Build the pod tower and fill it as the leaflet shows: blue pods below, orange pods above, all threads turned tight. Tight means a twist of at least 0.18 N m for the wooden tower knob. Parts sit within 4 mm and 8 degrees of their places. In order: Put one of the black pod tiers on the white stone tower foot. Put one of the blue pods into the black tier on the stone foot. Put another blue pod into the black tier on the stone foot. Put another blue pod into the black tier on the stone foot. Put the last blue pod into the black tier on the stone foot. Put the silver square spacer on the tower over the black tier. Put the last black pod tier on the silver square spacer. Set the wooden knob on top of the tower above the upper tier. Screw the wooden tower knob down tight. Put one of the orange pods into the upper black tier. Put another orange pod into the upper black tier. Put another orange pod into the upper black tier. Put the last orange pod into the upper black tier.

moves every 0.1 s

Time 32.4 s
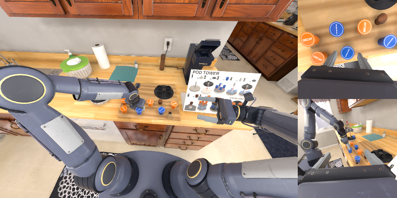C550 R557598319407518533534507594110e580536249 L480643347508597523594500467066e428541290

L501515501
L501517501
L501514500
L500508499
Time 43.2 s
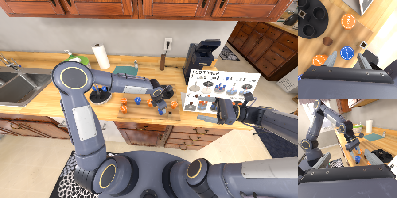C550 R557598319407518533534507594110e580536249 L520643347526596513544500410066e442550310

hold
L500504499
L501512500
L501516500
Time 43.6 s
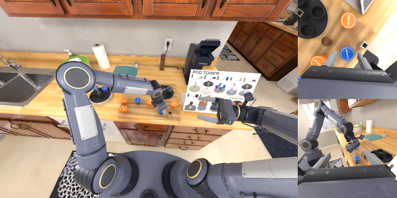C550 R557598319407518533534507594110e580536249 L520645347526596513544500410066e443551311

L501516501
L501511500
hold
hold
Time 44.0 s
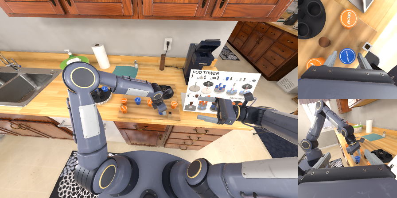C550 R557598319407518533534507594110e580536249 L521650347526596513544500410066e445552313

hold
hold
L499500499500500500482
hold
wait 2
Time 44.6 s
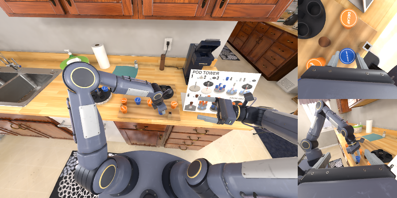C550 R557598319407518533534507594110e580536249 L521650347526596513544500410050e445552313

hold
hold
L499496499
L497483500500499500500e492497496
L493468501500498500500
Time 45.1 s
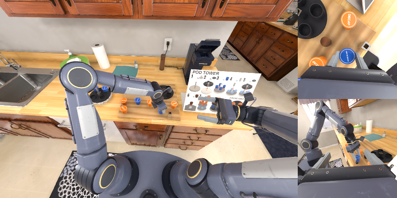C551 R557598319407518533534507594110e580536249 L520646347526596513544500410050e443552312

L481461504500494500500
L469462508500489500500
L457474511500484500500
L450487513500482500500
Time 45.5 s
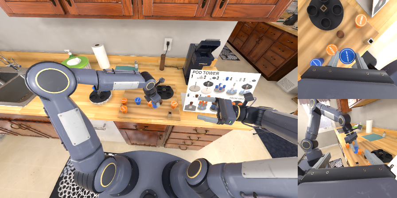C550 R557598319407518533534507594110e580536249 L506633351523596517559500420050e434546303

L447496515500481500500
L447499514500481500500
L446500514500481500500
L448500513500481500500
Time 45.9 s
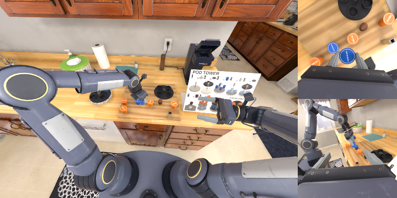C550 R557598319407518533534507594110e580536249 L485633357518596523579500439050e427543293

L448499514500481500500
L447499514500481500500
L447499514500481500500
L448500513500481501500
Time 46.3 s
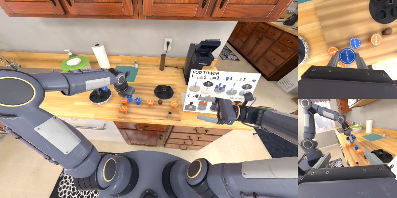C550 R557598319407518533534507594110e580536249 L462633363511596527593499463050e422541287

L447499513500481501500
L448499513501482500500
L446499513501481500500
L447499513500481500500
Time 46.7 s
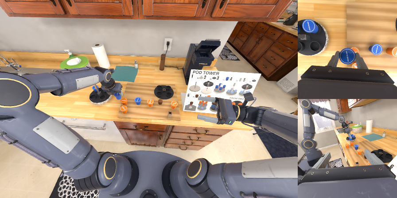C550 R557598319407518533534507594110e581536249 L440633369503596529599500490050e420541284

L448499513500481500500e492505503
L448500513500481501500
L448499512500481501500
L452499511500483500500
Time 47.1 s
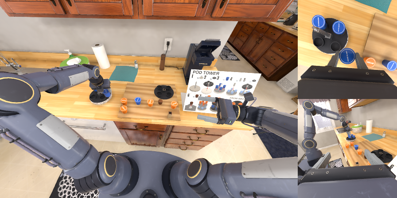C550 R557598319407518533534507594110e580536249 L418632374495596528598500517050e417543286

L457499509500485500500
L467499508500488500500
L480499504501492501500
hold
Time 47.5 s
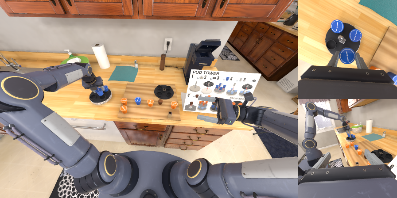C551 R557598319407518533534507594110e581536249 L407633377491596528595500532050e416545289

hold
hold
hold
hold
L500509499
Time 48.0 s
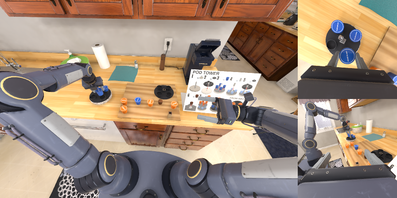C550 R557598319407518533534507594110e581536249 L407633377490596528595500532050e416545289

L500520499
L500525499
L500523499
L499519499
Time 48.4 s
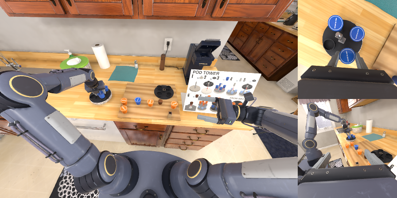C551 R557598319407518533534507594110e581536249 L407642377490596528595500532050e415547292

L499515499
L500508499
hold
L500500499500500500497
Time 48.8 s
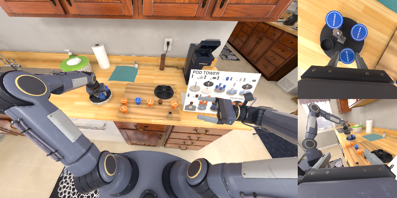C550 R557598319407518533534507594110e581536249 L407646377490595528595500532049e414548294

L500500499
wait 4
L500500499499500500517
hold
hold
hold
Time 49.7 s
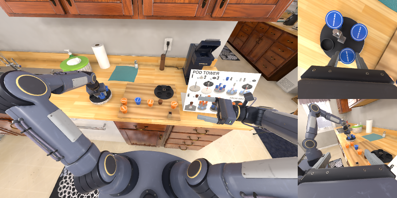C550 R557598319407518533534507594110e581536249 L407646377490596527595501532049e415549294

hold
hold
hold
hold
L501491499
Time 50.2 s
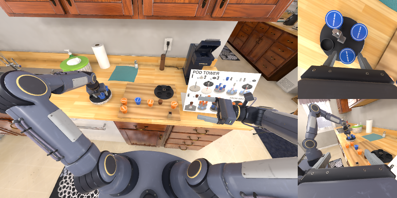C550 R557598319407518533534507594110e581536249 L407646377490596527595501532066e415549294

L503476499501501500500
L513467498501503500500
L527467495500506500500
L540478494500509500500
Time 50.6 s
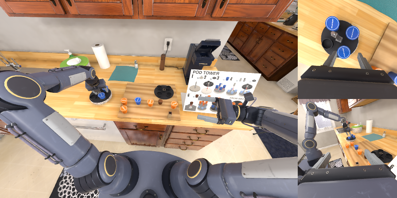C550 R557598319407518533534507594110e581536249 L412635377492596528596500528066e417545289

L548492493500510500500
L551504492500511500500
L552508492500511500500
L552509492500511500500
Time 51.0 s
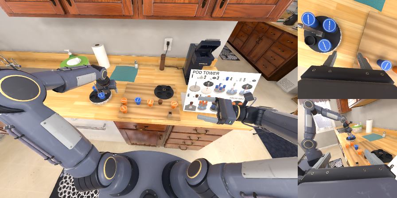C550 R557598319407518533534507594110e580536249 L430634374495596529599501514066e420543288

L552510492500512500500e506502510
L553510492500512499500
L552509493500511499500
L551509492500511499500
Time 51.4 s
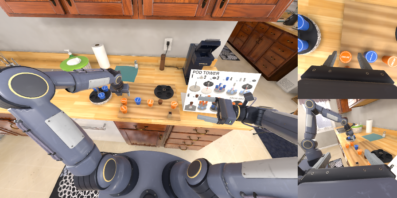C550 R557598319407518533534507594110e580536249 L455639371501596529600500496066e424544293

L550509492500511500500
L543508493500510500500
L538507494500508499500
L526505495500505499500
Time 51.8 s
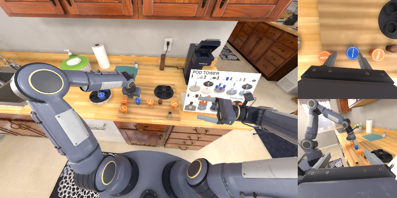C551 R557598319407518533534507594110e580536249 L473643369505596529598500482066e430545299

L511502497500503500500
L501499499500501500500
hold
hold
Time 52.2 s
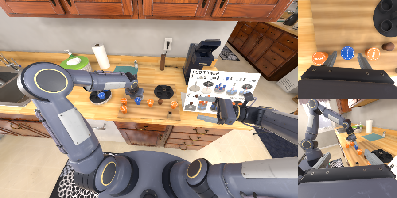C550 R557598319407518533534507594110e580536249 L477643369506596529598500479066e431545300

hold
L500508500
L501515501
L502518501
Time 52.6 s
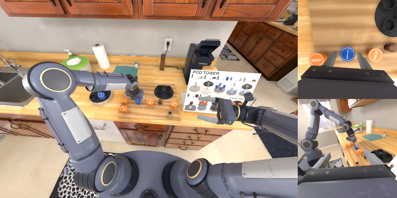C551 R557598319407518533534507594110e580536249 L477647369506596528598500480066e432546302

L501514501
L500508500
hold
hold
L500499499500500500481
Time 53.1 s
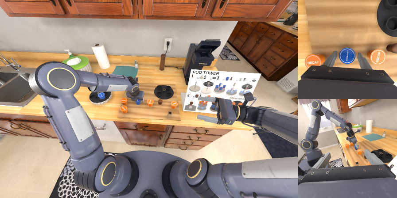C550 R557598319407518533534507594110e580536249 L477650369506596528598500480066e433548304

hold
hold
hold
L499499499
hold
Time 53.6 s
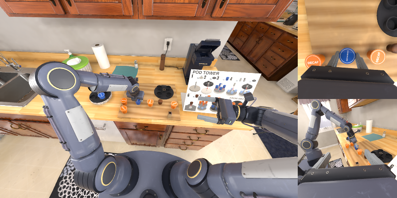C551 R557598319407518533534507594110e580536249 L477650369506596528598500480050e433548304

L499497499500500500497
L497484500
L492470500500499500500
L478465501501497500500
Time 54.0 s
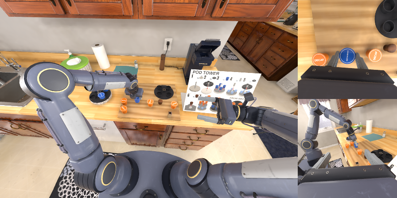C551 R557598319407518533534507594110e580536249 L475643370506596528598500480050e431546301

L464468502500496500500
L454477504500494500500
L449486505500493500500
L447490505500493500500
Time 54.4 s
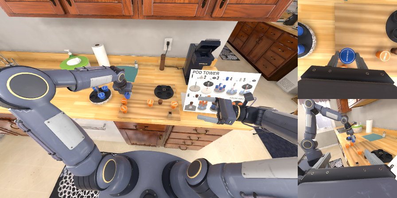C550 R557598319407518533534507594110e580536249 L456634371503596529599500489050e424543292

L447490505500494500500
L446490504500494500500
L446490504500493500500
L446489505500493500500
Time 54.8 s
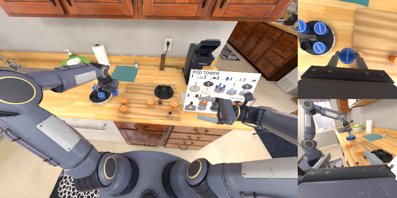C550 R557598319407518533534507594110e580536249 L436631373501596529600500497050e419542286

L447490505500493500500
L447490504500493501500
L447490504500493501500e489505498
L448490504500494500500
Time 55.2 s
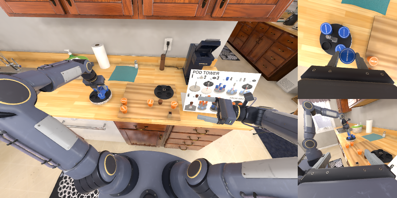C550 R557598319407518533534507594110e580536249 L411626376498596529600500508050e416543285

L446490504500493500500
L449491504500493500500
L452494504500494501500
L464505503501496501500
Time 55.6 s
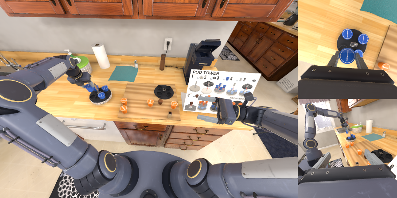C550 R557598319407518533534507594110e581536249 L391623377495596528599500517050e411547287

L480516501501497500500
L492513500
L498505499
L500499499
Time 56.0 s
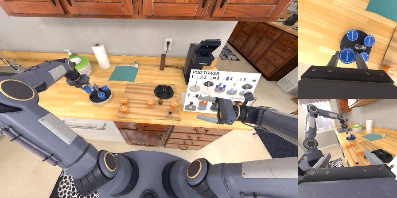C551 R557598319407518533534507594110e581536249 L387628378495596529598500519050e410548288

hold
L500501499
L500509499
L500517499
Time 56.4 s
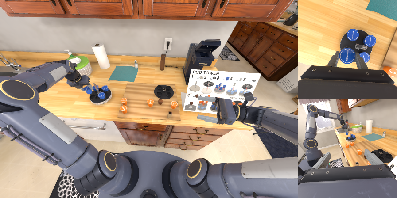C550 R557598319407518533534507594110e581536249 L387630378495596529598500519050e409549289

L500523499
L501526499
L501526499
L500521500
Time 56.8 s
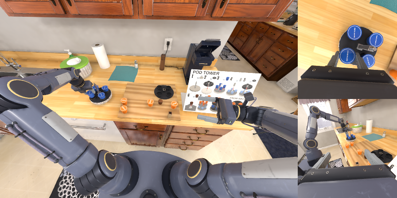C551 R557598319407518533534507594110e581536249 L387641378495596529598500519050e408551292

L500517499
L500513499
hold
L500501499
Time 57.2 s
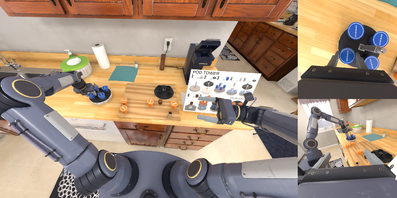C550 R557598319407518533534507594110e581536249 L387646378495596529598500519050e407553294

hold
hold
L500500499500500500512
hold
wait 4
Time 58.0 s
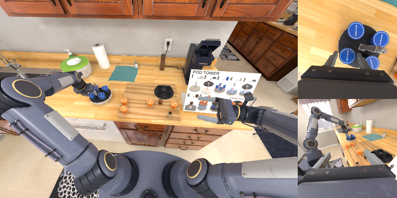C551 R557598319407518533534507594110e581536249 L387646378495596529598500519062e407553294

L502490499
L504475498
L513464495500501500500
L527463491500502500500
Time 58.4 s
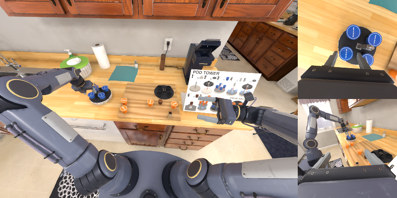C551 R557598319407518533534507594110e581536249 L389637377495596529598500518062e409550290

L540473488500502500500
L549485486500503500500
L553496484500503500500
L554500484500503500500
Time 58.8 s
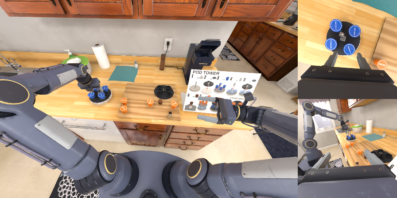C550 R557598319407518533534507594110e580536249 L408630372496596529599500515062e415543283

L553501484500503499500
L553501484500503499500
L554501484500503500500
L553501484500503500500
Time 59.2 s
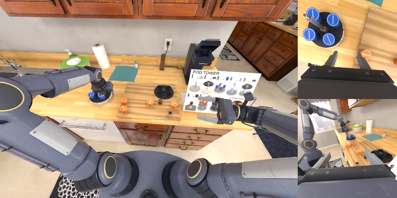C550 R557598319407518533534507594110e580536249 L428631367497596529599500511062e420540280

L554502484500503500500
L553502484500503500500e505499504
L554502483500504499500
L554501483500503499500
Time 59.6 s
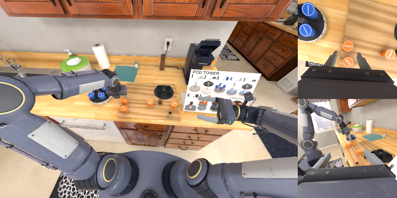C550 R557598319407518533534507594110e580536249 L453632360498596530600500506062e422539281

L553501484500503500500
L553501484499503500500
L553501484499503499500
L553501484500503499500
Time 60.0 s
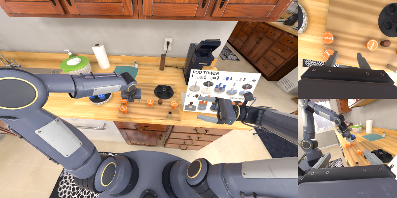C550 R557598319407518533534507594110e580536249 L476633354499596529600500502062e429539287

L553501483500503500500
L553501484500503500500
L553502484500503500500
L552502484500503499500
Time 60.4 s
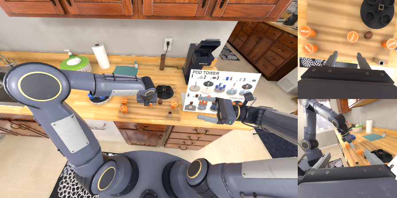C550 R557598319407518533534507594110e580536249 L496633348500596529600500498062e440540294

L552501484500503499500
L553501484500504500500
L553502483500504500500e536508515
L550503484500503499500e535510513
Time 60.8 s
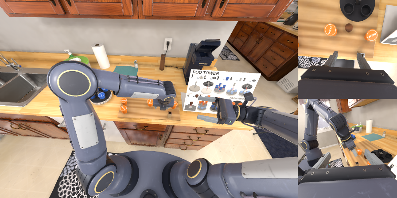C550 R557598319407518533534507594110e580536249 L521635341501596529600501493062e454543300

L540508487500502499500
L526518491
L513519495
L504511498
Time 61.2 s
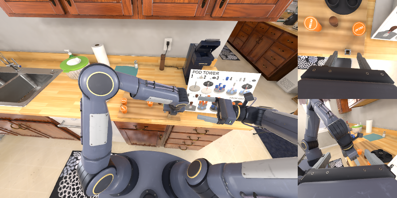C550 R557598319407518533534507594110e580536249 L533641337502596529600500491062e465547304

hold
hold
L499499499500501500500
hold
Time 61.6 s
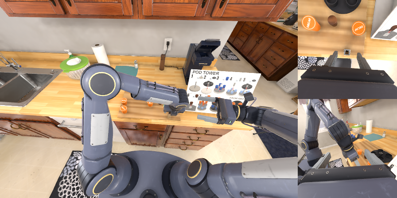C550 R557598319407518533534507594110e580536249 L534641337503596529600500491062e466547304

hold
L499509502500500500480
L499518504
L499521504
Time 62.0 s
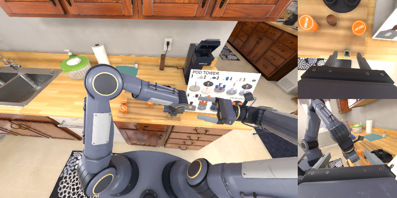C550 R557598319407518533534507594110e580536249 L534645339502596529600500490062e467548306

L499517502
L499509500
L499503499
hold
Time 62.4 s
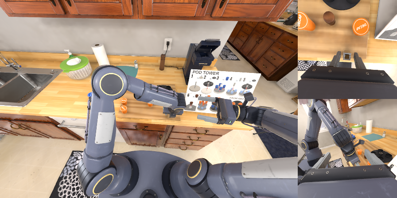C550 R557598319407518533534507594110e580536249 L534650339502596529600500490042e469550307

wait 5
L498499499
hold
hold
hold
L499500499501500500475
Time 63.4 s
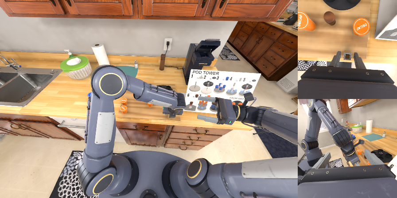C550 R557598319407518533534507594110e580536249 L534650339503596529600500490042e469550307

hold
hold
hold
hold
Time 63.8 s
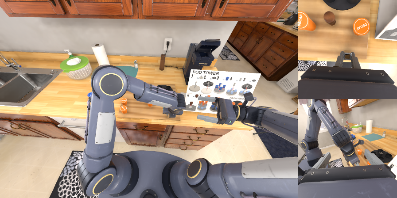C550 R557598319407518533534507594110e580536249 L534650339502596529600500490022e469550307

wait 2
L499499500500500499495
L497490500
L494474501500500500500
L484464505
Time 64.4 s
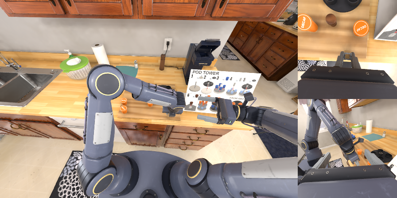C551 R557598319407518533534507594110e580536249 L533645340503596529600500490021e466548305

L470464510
L457471515500499500500
L450479518e457491491
L448486519
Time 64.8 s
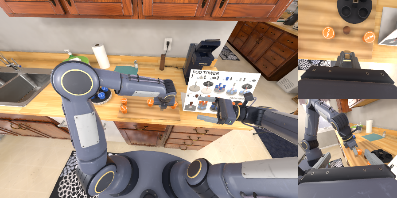C550 R557598319407518533534507594110e580536249 L517633346503596529600500491021e450543301

L448487519
L447486519500499500500
L448487519
L446487520
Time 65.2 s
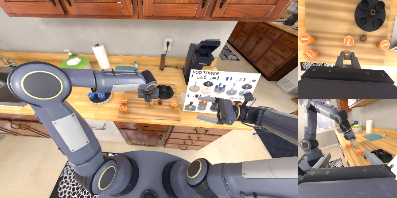C550 R557598319407518533534507594110e580536249 L495628354503596529600499492021e436541294

L448487519500499501500
L447486519
L447487519
L448487519
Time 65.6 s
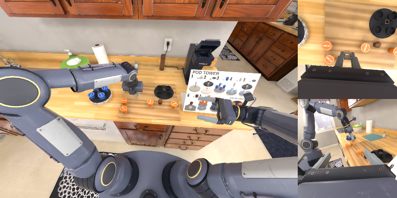C550 R557598319407518533534507594110e580536249 L476624361502596529600500493021e427540287

L447486520500499500500
L448487519
L448487519
L447487519501499501500
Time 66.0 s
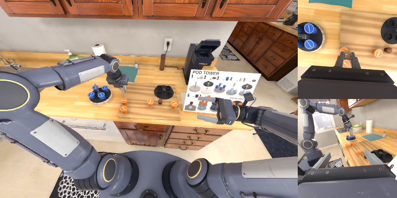C550 R557598319407518533534507594110e580536249 L452618370502596529600500493021e422540283

L447486520
L449487519
L447487519500499500500
L449488518e488510511
